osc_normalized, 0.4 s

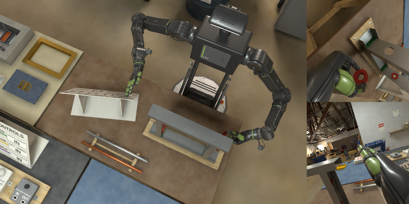R 458 -269 318, 50 76 -41, 85 -35 38, 30, tips 56 104 74, 27 144 97, 4 154 102, -17 145 97, -39 121 88. L 432 247 119, 13 -99 2, -38 -3 93, 23, tips 16 -20 124, 15 -71 125, 7 -45 63, -10 -43 55, -22 -42 51. Base. Camera 997 50 1710, -33 -16 -93, -44 90 0

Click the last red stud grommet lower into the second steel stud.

[0.254, 0.220, 0.085, 0.344, 0.054, -0.088, 0.38, 0.000, 0.000, 0.000, 0.000, 0.000, 0.000, 0.000, 0.000, 0.000, 0.000, 0.000, 0.000, 0.000, 0.000, 0.000, 0.230, 0.121, 0.051, -0.083, 0.288, 0.016, 0.85, 0.000, 0.000, 0.000, 0.000, 0.000, 0.000, 0.000, 0.000, 0.000, 0.000, 0.000, 0.000, 0.000, 0.000, 0.000, 0.000, 0.000, 0.000]
